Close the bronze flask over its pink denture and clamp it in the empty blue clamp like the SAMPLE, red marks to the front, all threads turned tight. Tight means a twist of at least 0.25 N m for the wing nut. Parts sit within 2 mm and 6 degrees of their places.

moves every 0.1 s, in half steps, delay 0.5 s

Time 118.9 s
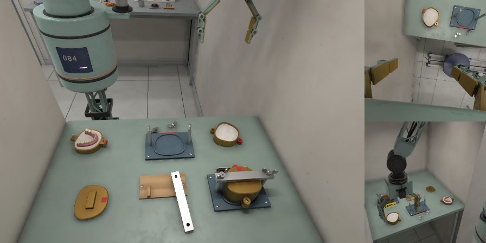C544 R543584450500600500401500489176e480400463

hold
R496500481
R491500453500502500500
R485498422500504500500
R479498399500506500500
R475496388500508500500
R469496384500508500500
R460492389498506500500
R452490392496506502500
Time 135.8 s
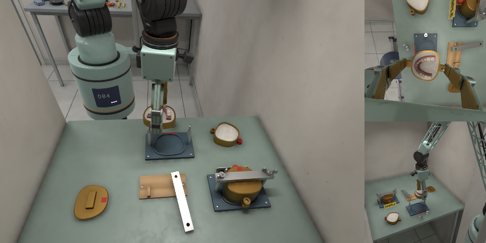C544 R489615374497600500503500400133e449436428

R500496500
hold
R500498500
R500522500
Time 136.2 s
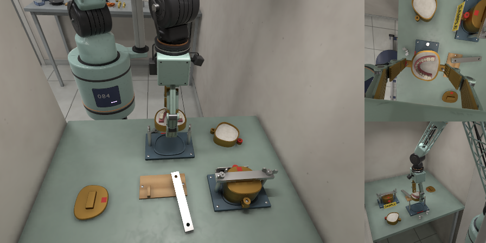C544 R493619374500600500510500401133e450437426

R500554500
R500580500
R500586500
R500578500
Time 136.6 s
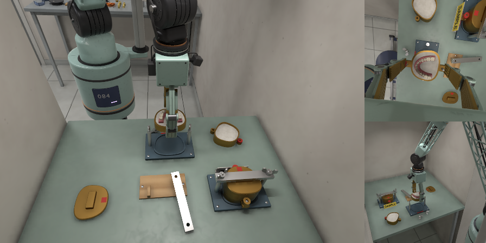C544 R493619374501600500510500401133e450437426

R499562502
R497542501
R498528499
R500516500
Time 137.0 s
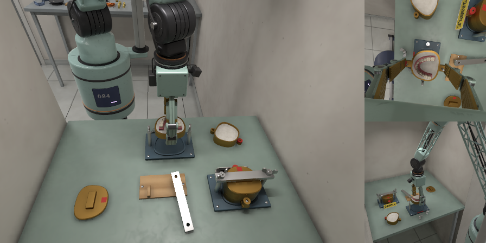C544 R493635374500600501511501401133e459445416

R500512500500500500525
R499504502
hold
hold
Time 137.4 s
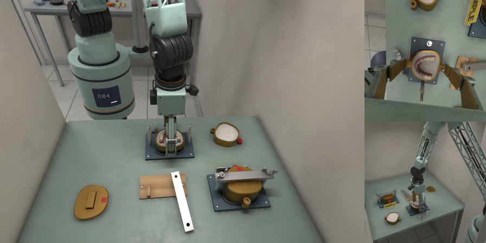C544 R493646374501600500511500401133e465452408

hold
hold
hold
hold
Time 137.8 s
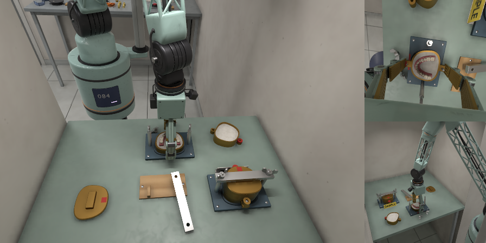C544 R493648374501600500511500401138e466453407

R500466500500506500500
R504434501500516500500
R511418504500538500500
R526424504500560500487
R539434511501572503500
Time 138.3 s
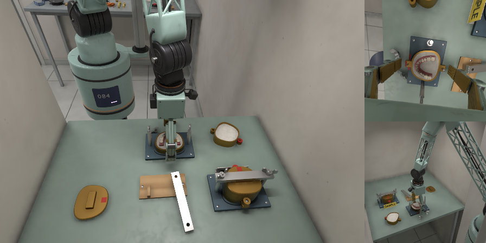C544 R493648374501600500511500401158e466453407

R550446514502572501500
R566464516502568501500
R576474519502566501500
R584482521503564499488
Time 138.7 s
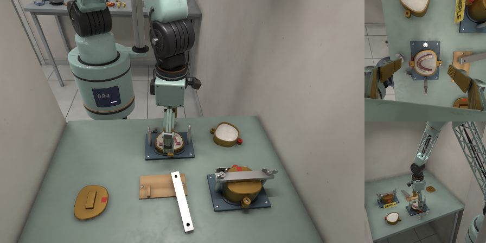C544 R496630375501600499476499403158e458444418

R584486521503564499500
R585486522501564498500
R589488523501564498500
R589488523501566496483
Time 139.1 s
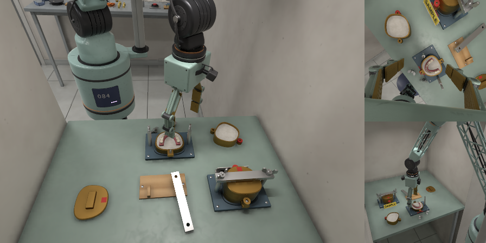C544 R509623378500600499435499424145e461441426

R584496521501566496500
R576508519501568496500
R568522518501570496500
R553540513499570496500
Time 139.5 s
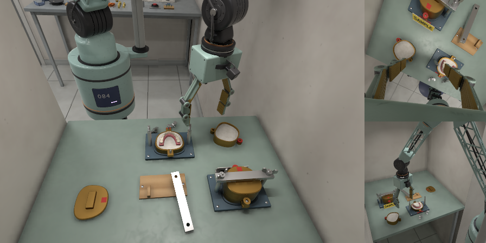C544 R527620383498600499406498465133e470444430

R537556510499560496500
R522566505499534496500
R509560503501512496500
R504540501
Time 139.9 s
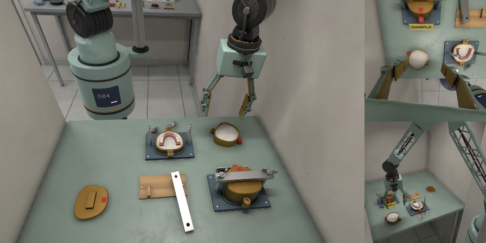C544 R544621387498600500401498517116e480448432

R501520498
hold
hold
hold
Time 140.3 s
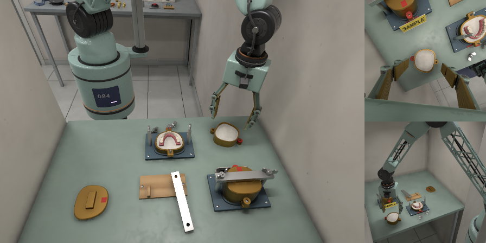C544 R550634389499600500411499546116e490456428

R500522500
R500544500
R500550500
R500538500498500499464
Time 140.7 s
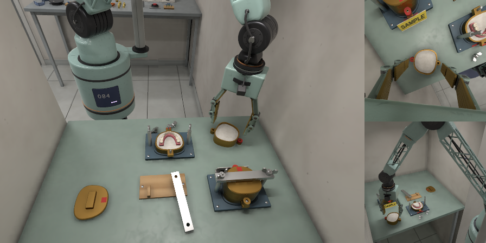C544 R550636389500600500411500545116e491457427

R500522500
hold
hold
hold
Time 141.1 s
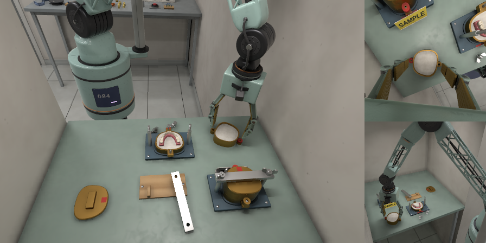C544 R550643389500600501411499545116e494461425

hold
hold
hold
R500468500
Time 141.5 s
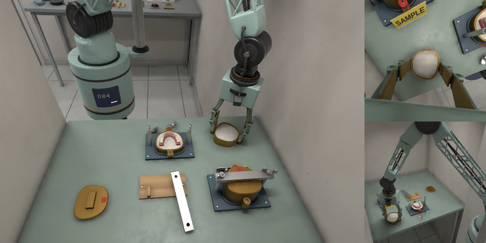C544 R550646389500600500411500545093e496463424

R500436500500496500500
R497412501500472500500
R494408498502446501500
R482412496502432501500
R471422492502428501500
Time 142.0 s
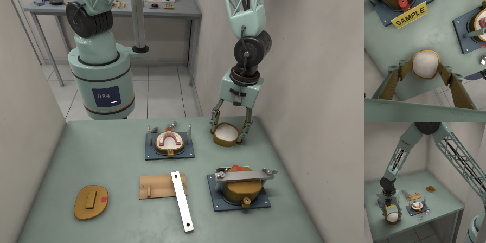C544 R550644389500600500411500545093e495461425

R456442487500428500500
R442454483499428502500
R430466481499430502500
R418476479501432503500
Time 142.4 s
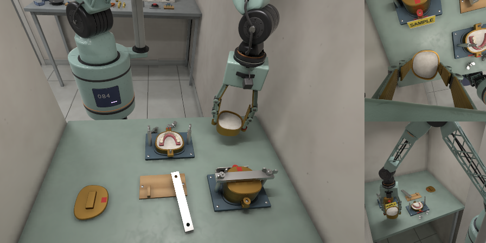C544 R548625388501600500401501511093e484451431

R415484476499434502500
R413486477499434504500
R415486478499436504500
R415488476499436504500
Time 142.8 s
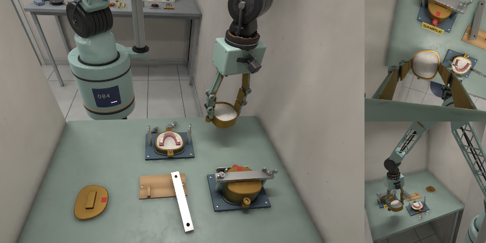C544 R536615385501600500410501457093e471443433

R415486476499434504500
R412486479499434504500
R420492480499438504500
R434508482499442504500
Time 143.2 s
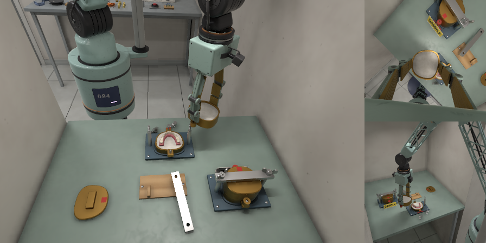C544 R517612381502600500442501418093e459438432

R454518487499452504500
R477518494499476504500
R494510500499494504500
R502504501
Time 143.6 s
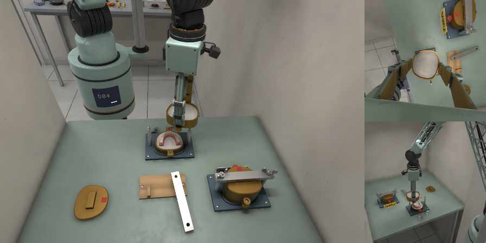C544 R497610375502600501494501400093e448434432

hold
hold
R500532500
R500564500
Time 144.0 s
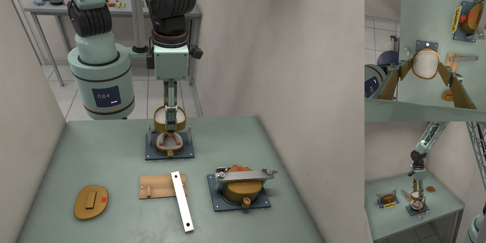C544 R493614374501600501511500401093e447435429

R501578498
R499564502
R500548500
R500532500
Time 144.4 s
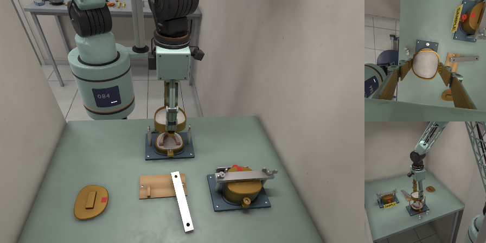C544 R493616375500600500511500401093e449436427

R499524502
R499522502
R500516500
R500510500500500500523
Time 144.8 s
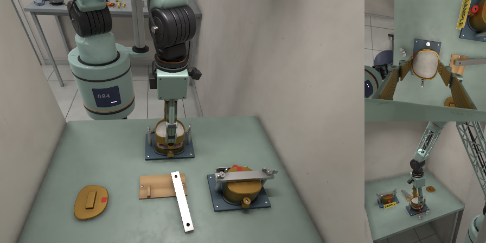C544 R493632374500600500511501401093e457443418

hold
hold
hold
hold
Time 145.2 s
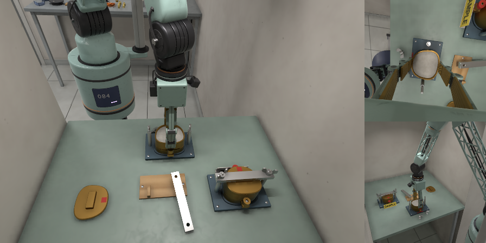C544 R493637374500600500511500401093e460446414

hold
hold
hold
R498468499500504500500
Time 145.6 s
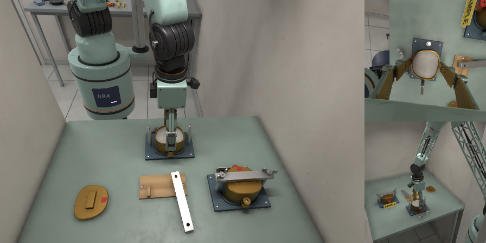C544 R493638374500600500511500401116e460447414

R495434496500512500485
R480410483500536500500
R466418461502560501474
R440450438502570501500
R423488420502570501484
R414516410501564503500
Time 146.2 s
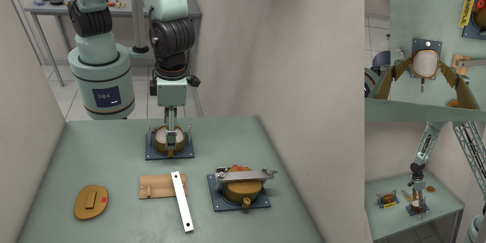C544 R492630374500600500507500400116e456443419

R414526410499560502488
R413528412499558504500
R412530410499558504488
R412528410496558505500
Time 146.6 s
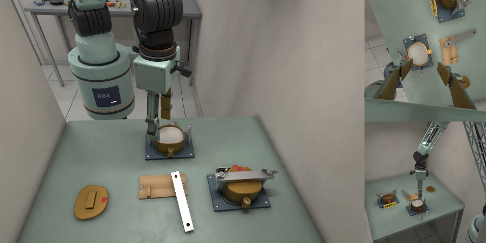C544 R479620359501600501454501411080e444438419

R412528410496558505483
R413528412496556505500
R418528416496554505500
R435534434496548505500
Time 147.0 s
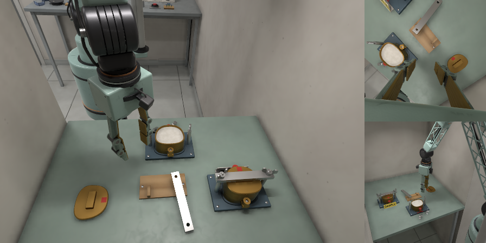C544 R460625340502600502420503440059e435444404

R454540453494538504500
R474534477495522503500
R490520492
R498510499497500503500
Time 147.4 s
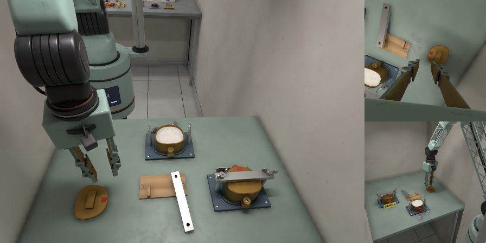C544 R442631322502600502403502477043e426451390

hold
R500500500
hold
R500504500
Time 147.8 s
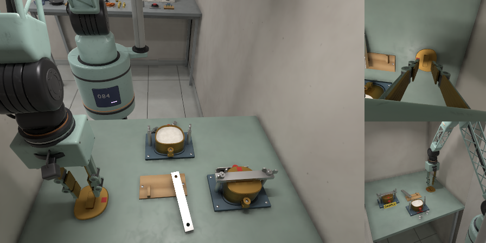C544 R438637318501600501400501490043e423456383

R501522498
R501542498
R501548498
R500540500500500500460
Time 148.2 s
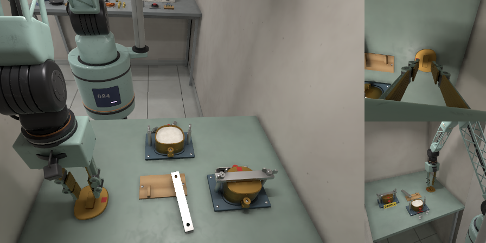C544 R438637318500600500400500490043e423456384

R500522500498500499460
R499508502498500499460
R499498502498500499464
hold
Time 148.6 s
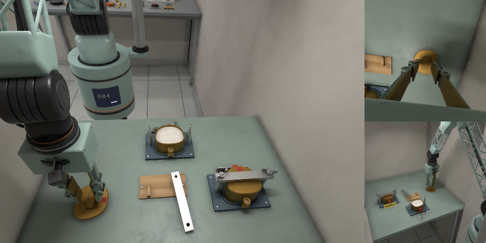C544 R438644317500600501400500490043e425460379

hold
hold
hold
hold
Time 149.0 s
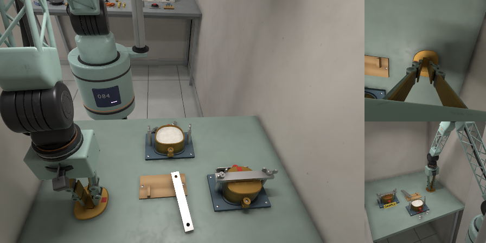C544 R438647318500600500400500490021e425461377

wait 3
R502464501500496500500
R504430506500486500500
R520404523500462500500
R540402539500442500500
R560418562501434503500
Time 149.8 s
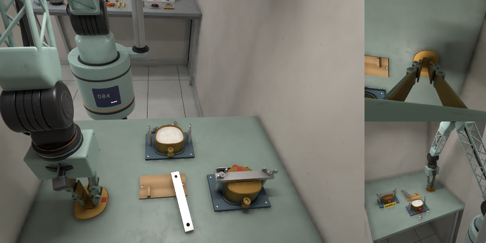C544 R438647318500600500400500490021e425462377

R574442577502436501500
R582464584502438501500
R584468589503440499500
R586472590503442497500
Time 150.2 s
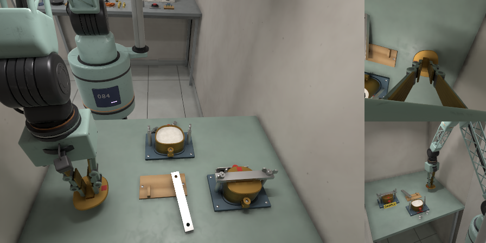C544 R444627324500600499409500459021e425450391

R584472589505444497500
R583472587505444497500
R584472589505442497500
R585472587505444497500
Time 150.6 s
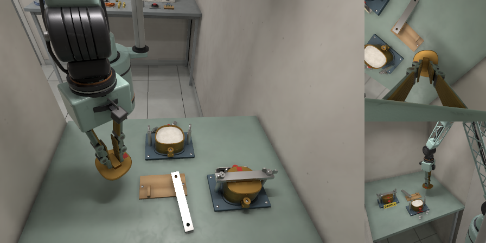C544 R462620342499600498438498422021e433441407

R580476583505446497500
R564492568505452497500
R547508549503460497500
R526516523503478497500
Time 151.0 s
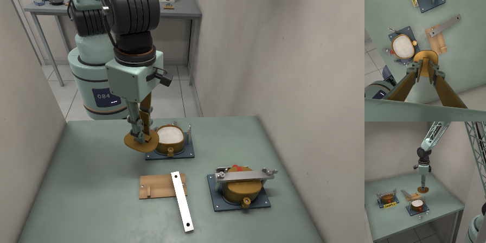C544 R478614359499600498471498404021e441436421

R508512509
R500506500503500497500
hold
R500498500
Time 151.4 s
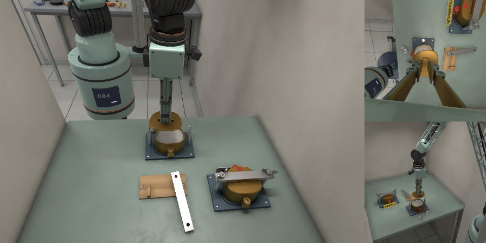C544 R492613373499600498507499400021e447434430

R500498500
hold
hold
R500498500
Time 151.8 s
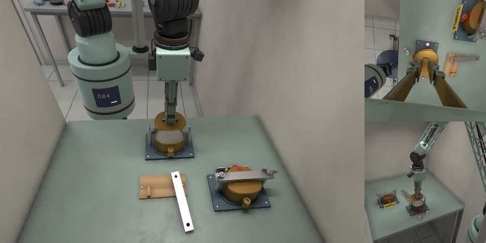C544 R493615374500600500510500401021e448435429

hold
hold
R500498500
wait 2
R499524502
R500552500
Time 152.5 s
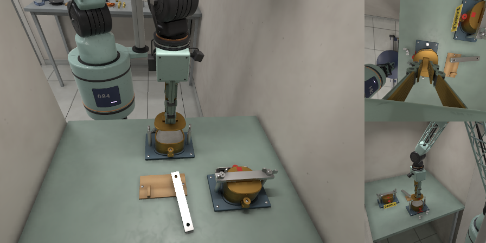C544 R493615374500600500510500401021e448435428

R500562500
R499548502
R500534500
R500524500
R499512502
R500508500500500500522
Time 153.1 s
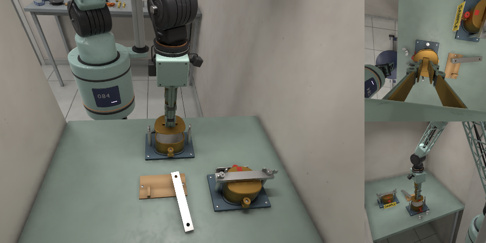C544 R493623374500600501510501401021e453440422

hold
hold
hold
hold
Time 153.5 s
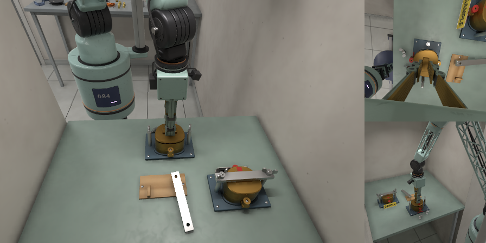C544 R493631374500600500510500401021e457443418

hold
R500470494500514500505
R504444480502532501500
R510448451506552502500
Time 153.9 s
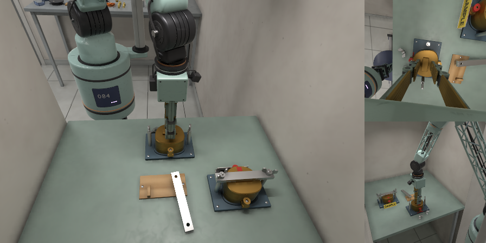C544 R493631374500600500510500401043e457443418

R519476416509568503500
R523504392511574504500
R524520382509574505500
R527530374506572506500
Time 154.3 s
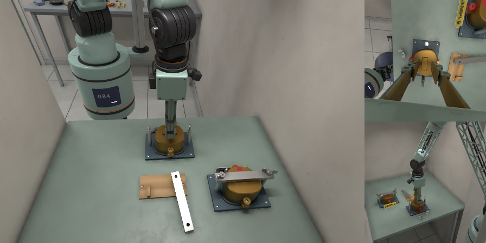C544 R493625373500600501499501400048e454441421

R526530376506570508500
R526528378504570508500
R524532384504568508500
R518536407502560507500
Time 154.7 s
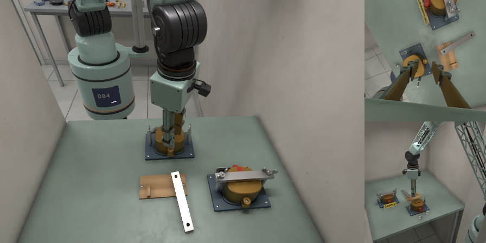C544 R498624352499600508448507415048e456449407

R513542435500548506500
R509534467497526503500
R504524487
hold
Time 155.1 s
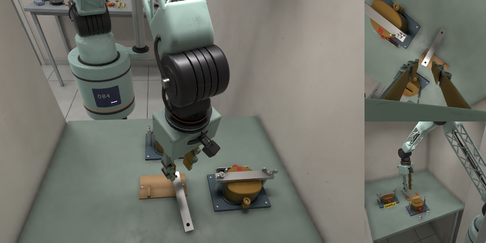C544 R503629326498599516412506453048e460465387

hold
hold
hold
R499522502498502499500
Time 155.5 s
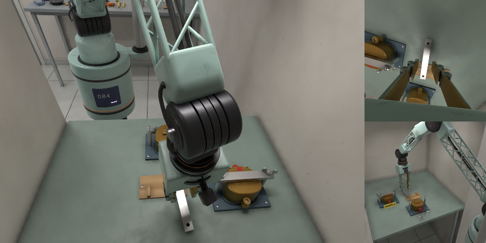C544 R505636317498598518404503473048e463475378

R500542506
R499548508498500499500
R499540508498498499460
R498522506498500499460
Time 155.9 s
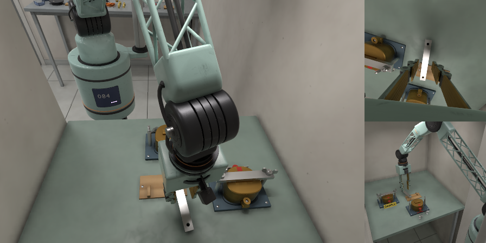C544 R505637317499599517404503473048e463474379

R500508500500500500460
R500496500500500500460
R501500498500500500467
R500500500
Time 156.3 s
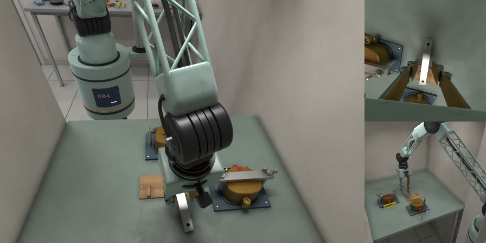C544 R505646319499599516404503473048e465477376

hold
hold
R499470502498496499500
R500440506498488499500
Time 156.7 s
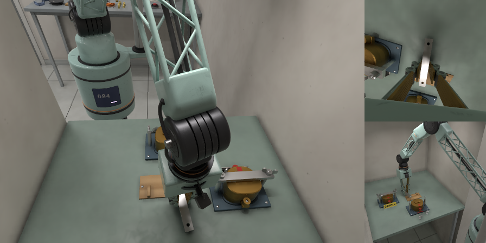C544 R505646318499599516404503473025e465478376

R495412522497466495500
R492410537494444492500
R484418566494432492500
R482434587496432494500
